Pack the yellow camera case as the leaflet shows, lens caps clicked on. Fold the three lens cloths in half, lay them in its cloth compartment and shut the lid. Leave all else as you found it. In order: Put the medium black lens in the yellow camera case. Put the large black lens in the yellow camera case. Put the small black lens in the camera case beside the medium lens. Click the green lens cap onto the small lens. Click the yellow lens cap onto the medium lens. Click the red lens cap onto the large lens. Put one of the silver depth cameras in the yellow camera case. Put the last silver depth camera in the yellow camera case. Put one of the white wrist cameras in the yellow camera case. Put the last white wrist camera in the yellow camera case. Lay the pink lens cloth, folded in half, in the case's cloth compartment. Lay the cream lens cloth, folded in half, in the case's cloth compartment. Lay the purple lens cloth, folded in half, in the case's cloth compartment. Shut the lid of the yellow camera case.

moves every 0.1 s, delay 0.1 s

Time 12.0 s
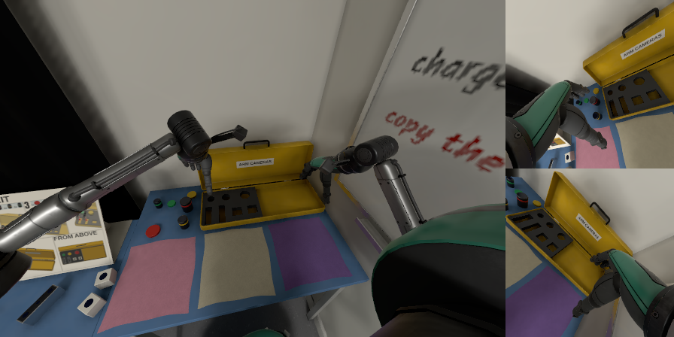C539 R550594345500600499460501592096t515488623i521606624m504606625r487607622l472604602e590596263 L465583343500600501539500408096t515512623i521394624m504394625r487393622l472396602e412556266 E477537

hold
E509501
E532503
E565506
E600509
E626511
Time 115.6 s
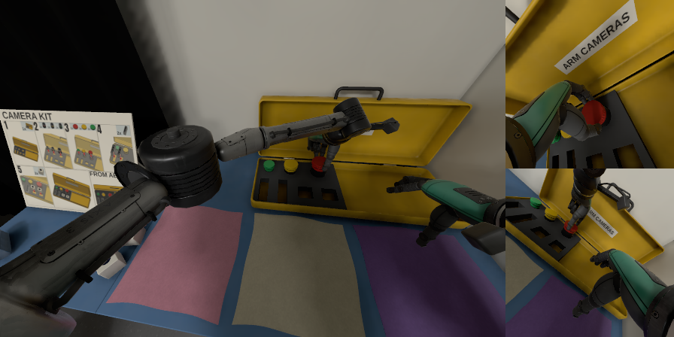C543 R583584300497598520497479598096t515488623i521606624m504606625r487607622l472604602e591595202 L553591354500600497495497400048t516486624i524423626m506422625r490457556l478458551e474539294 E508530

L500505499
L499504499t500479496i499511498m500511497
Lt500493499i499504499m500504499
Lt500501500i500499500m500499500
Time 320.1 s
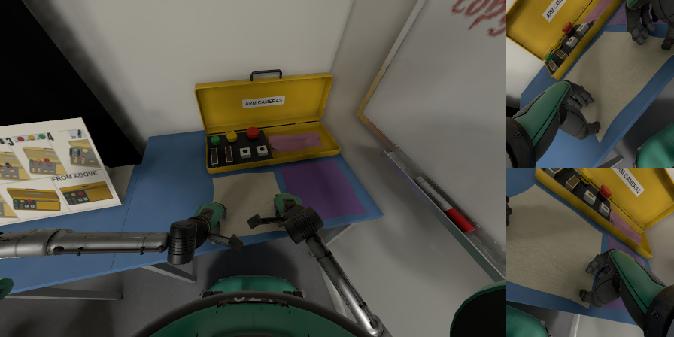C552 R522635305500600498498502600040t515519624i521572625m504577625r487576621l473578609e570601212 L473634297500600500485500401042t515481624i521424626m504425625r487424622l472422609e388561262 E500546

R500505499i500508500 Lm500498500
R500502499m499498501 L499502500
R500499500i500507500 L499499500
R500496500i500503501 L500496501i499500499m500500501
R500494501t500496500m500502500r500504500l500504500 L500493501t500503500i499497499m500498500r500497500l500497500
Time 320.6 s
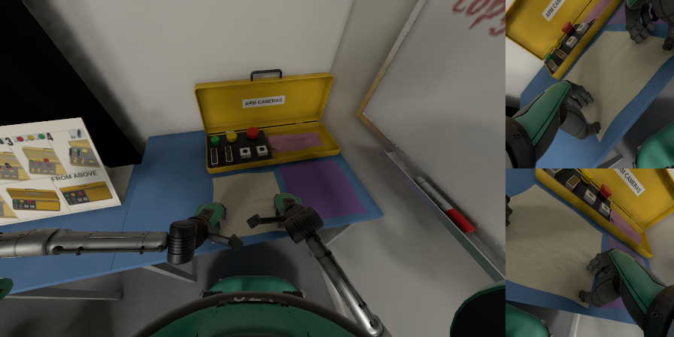C552 R522634305500600497498503600045t515518625i521580625m504577626r487576621l473578609e569601212 L473633296500600499485499401044t515482624i521424626m504423625r487424622l472422609e388561262 E500546

R500495501500499500500t500491500i500504500m500509500r500510500l500508500 L500494501t500508500i500492499m500493500r500492500l500491500
R500498501500498500500t500486500i500510500m501515500r500514500l500513499 L500498501t500514500i500487500m500488499r500486500l500487499
R500499502500497500500t500486500i500511500m500514500r500513500l500512498 L501500502t500514500i501487500m500487500r500486500l500487498
R500500502500497500500i500508500 L501500502i500491500m500491500e501498504
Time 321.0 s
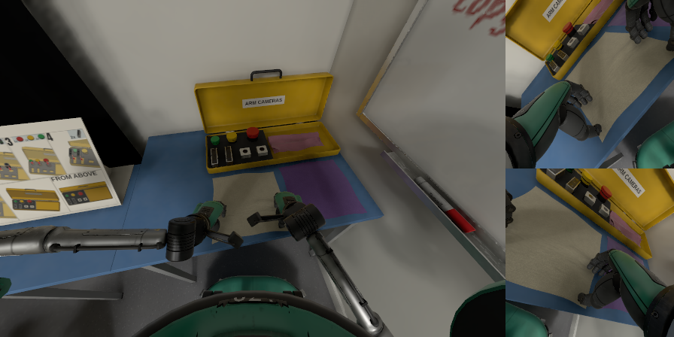C552 R522633305500600496497504600059t515510625i521585626m504584626r487585622l472586609e569601213 L473631297500600498485498401057t515489624i521416625m504417625r487416622l472413609e388560262 E500546

R500500502501498500500m500504499r500504500 Ll500497499
R501500501501498500500 L500500501
R500500501500498500500l500501500 L501500501
R500500501500498500500 L501500502
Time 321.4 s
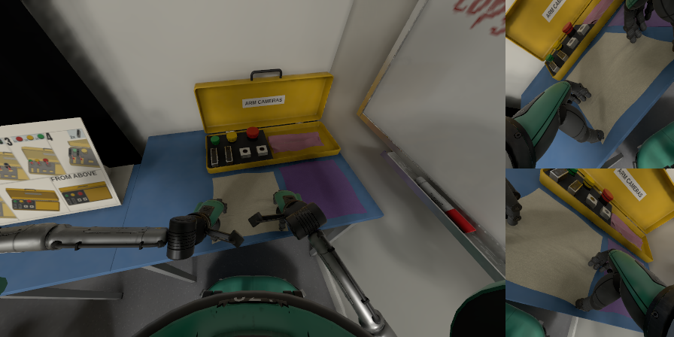C552 R522632306500600497493503600077t515501625i521592626m504593625r487593622l472594607e571601214 L473631297500600498485498401076t515499624i521408625m504408625r487407622l472406607e388560263 E500546

R500500502500497500500
R500500502501497500500 L500500501
R500500502501498500500 L501500501
R500500501500498500500 L501500502
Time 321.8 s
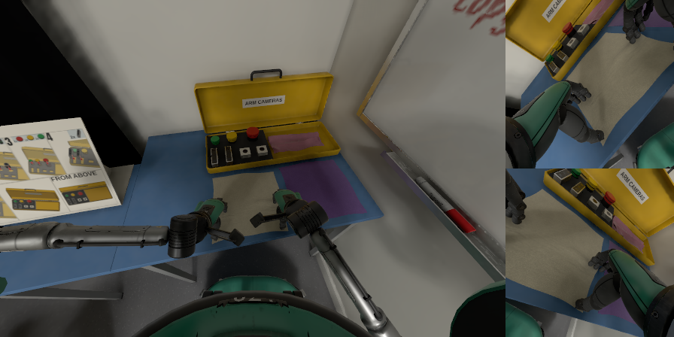C552 R522632306501600498489502599077t515501625i521592626m504593625r487593622l472595607e572601215 L473631298500600498485498401076t515499624i521408625m504408625r487407622l472406607e388560263 E500546

L500500501
hold
hold
R500502500 L500502499
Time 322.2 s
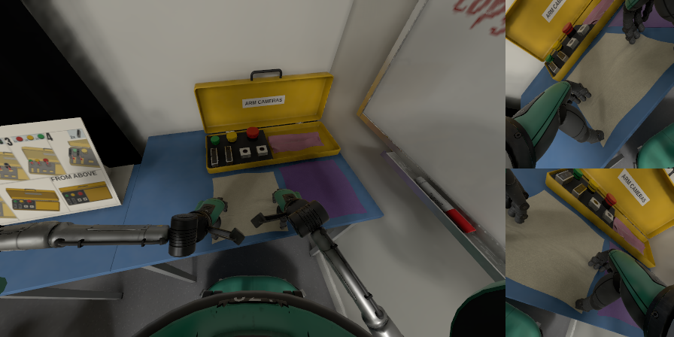C552 R522632307501600498487502599077t515501625i521592626m504593625r487593622l472594607e572601215 L473631298500600498485498401076t515499624i521408625m504408625r487407622l472406607e388560263 E500546

R500504499 L500504499
R500506499 L501505498
R500506499 L501505498
R500505500 L500505498
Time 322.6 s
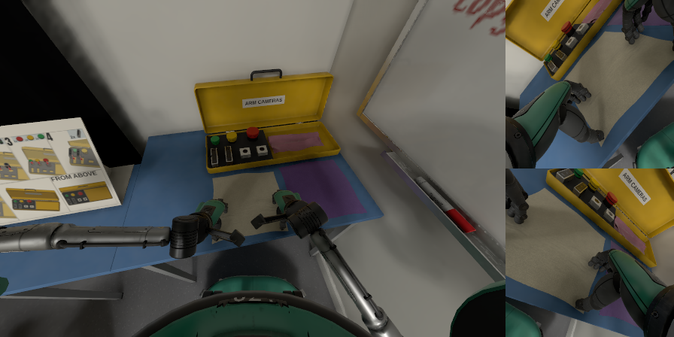C552 R522634307501600498487502599077t515501625i521592626m504593625r487593622l472594607e572601215 L474633298500600498485498401076t515499624i521408625m504408625r487407622l472406607e389561263 E500546

R500505499 L500505499
R500505499m500500501 L500505499500500500500
Ri500501500m500499501r500498500l500498501
Rt501505500i500499500m500498501r500495500l500495502
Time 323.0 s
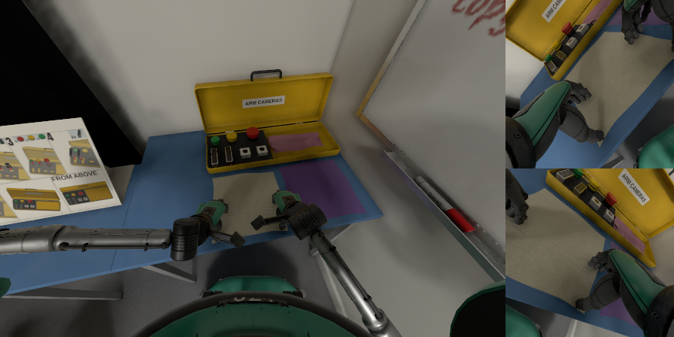C552 R522635307500600499488501599077t515501625i521592626m504593625r487593622l472594607e573600215 L474634298500600500485500401076t515499624i521408625m504408625r487407622l472406607e389562263 E500546

Rt501509500i500496500m500496500 Lm501499501
Rt501514500i500494500m500495500 Lt500499500i500501500m501500501r500502500l500502501
Rt501521499i500489500m500492500r500497500l500498500 Lt500494501i500504501m500502501r500507500l500506502
R500505499m500491500r500497500l500497500 L500504499t501489501i500506501m500503501
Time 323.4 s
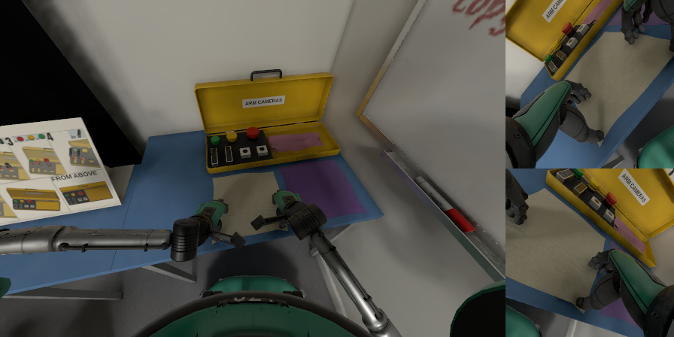C552 R522635307501600499487501599071t515506625i521591626m504592625r487588622l472590609e573600215 L474634298500600500485500401076t515499624i521408625m504408625r487408622l472407608e389561263 E500546

Rt501512499i500492500r500495500l500496500 Lt501486500i500507500m500504500
Ri500493500m500494500r500495500 Lt501483500i500508500m501505500
Rt500501500i500495500m500498500r500498500 Lt501479499i500510500m501507500
Rt500494501i500498500m500502501r500503500l500503500 Lt501481498i500511500m501508500r500503500l500503500
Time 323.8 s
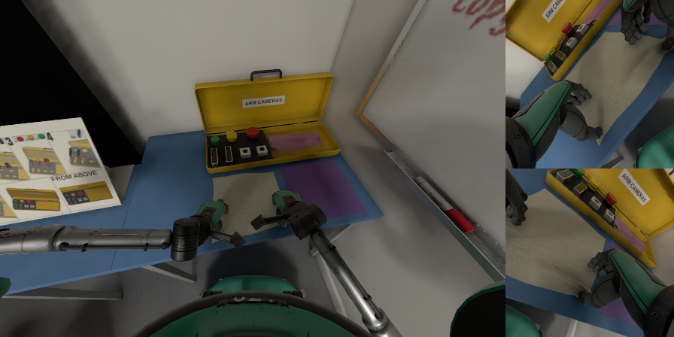C552 R522635307500600499488501599055t515516624i521587625m504584625r487583622l472585609e573600215 L474634298500600500485500401065t515491625i521412625m504410625r487414622l472412609e389561263 E500546

Rt500490501i500501500m500504501r500506500l500504500 Lt501487499i500509500r500504500l500505500
Rt500489500l501502500 Lt501494499i500509500m500507500r500508500l500508500
Rt500488500m500505501l501502500 Lt500501500i500508499m500507500r500508500l500508500
Rt500487500 Lt500503500r500507500
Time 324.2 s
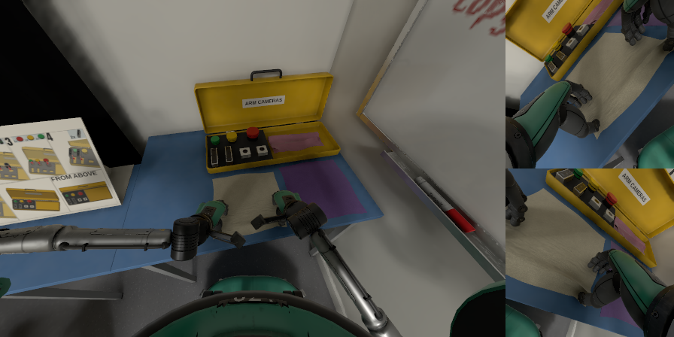C552 R522634307500600499488501599058t515513625i521587625m504584625r487588622l473588609e572601215 L474634298500600500485500401046t516477624i521416626m504417625r487420622l472419609e389561263 E500546

Rt500489499m501506501 Li500507500l500504500
Rt500497500i500498500m501502501r500498500l500499500 Lt500504500r500503500
Rt500506500i500497500m500499500r500493500l500493500 Lt500505501i500499501m500502501r500499500l500499500
Rt501517500i500493500m500497500 Lt499509501i500496500m500498500r500493500l501496500
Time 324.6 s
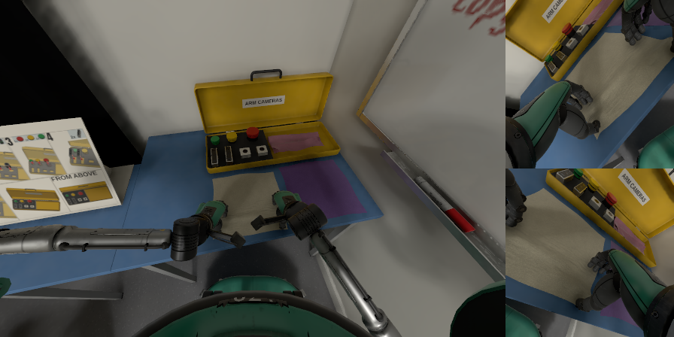C552 R522635307500600499488501599069t515503624i521588625m504585625r487587622l473589609e573600215 L474634298500600500485500401044t516480624i521422625m504420625r487426622l472424609e389561263 E500546

Rt501525498i500489500m500494500 Lt499511501i500493500m500495500r500489500l500489500
Rt501525498i500488500 Lt500511500m500495500r500490500l500490500
Rt501517498m500493500r500497500l500498500 Lt500512500i501492500m500495500
Rt500506499i500489499m500493500r500493500l500494500 Lt500511500i501492500m500495501
